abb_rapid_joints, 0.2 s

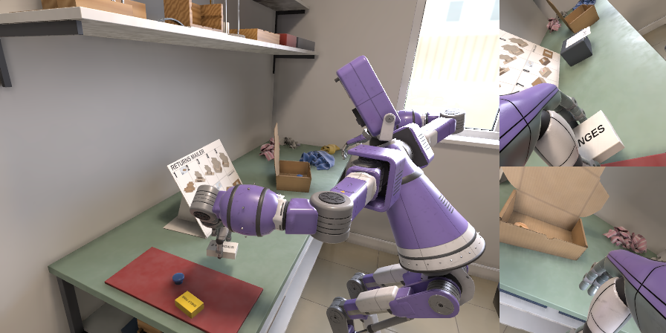R joints 87 124 -56 136 97 -42 16, 351 -390 950, 0 1 -100, 100 8 0, 59, tips 15 10 124, 21 84 125, 4 84 125, -12 84 122. L joints 121 102 -88 77 127 -84 -84, 343 556 894, 0 1 -100, -54 84 1, 47, tips 15 -13 124, 24 -75 126, 6 -75 125, -10 -42 56. Torso joints 326. Base. Camera -183 1052 1410, 61 -71 -34, -75 -66 2
T_ROB_R: MoveAbsJ [87.0,124.3,-55.8,135.6,96.6,-42.1,16.2], vmax, fine, tool0;
T_ROB_R: g_MoveTo 59.4;
T_ROB_R: Set_thumb [14.8,9.6,124.4];
T_ROB_R: Set_index [21.1,83.8,125.4];
T_ROB_R: Set_middle [3.6,84.2,125.5];
T_ROB_R: Set_ring [-12.1,84.3,121.5];
T_ROB_L: MoveAbsJ [120.7,101.7,-88.2,77.3,126.7,-84.4,-83.9], vmax, fine, tool0;
T_ROB_L: g_MoveTo 47.1;
T_ROB_L: Set_thumb [15.1,-12.7,124.5];
T_ROB_L: Set_index [23.6,-74.9,125.6];
T_ROB_L: Set_middle [6.5,-74.8,125.1];
T_ROB_L: Set_ring [-9.7,-42.1,56.2];
Set_torso [325.5];
Set_base [0.0,0.0,0.0];

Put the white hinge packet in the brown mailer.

T_ROB_R: g_MoveTo 59.6;
T_ROB_R: Set_thumb [14.9,9.4,124.4];
T_ROB_R: Set_middle [3.6,84.3,125.5];
T_ROB_R: Set_ring [-12.0,84.4,121.5];
T_ROB_L: MoveAbsJ [119.4,104.0,-86.9,91.5,126.2,-77.5,-74.3], vmax, fine, tool0;
T_ROB_L: g_MoveTo 32.2;
T_ROB_L: Set_thumb [16.0,-28.4,122.5];
T_ROB_L: Set_index [22.7,-66.3,124.3];
T_ROB_L: Set_middle [6.2,-67.2,123.2];
T_ROB_L: Set_ring [-10.8,-43.1,55.2];
Set_base [0.0,-0.1,0.0];
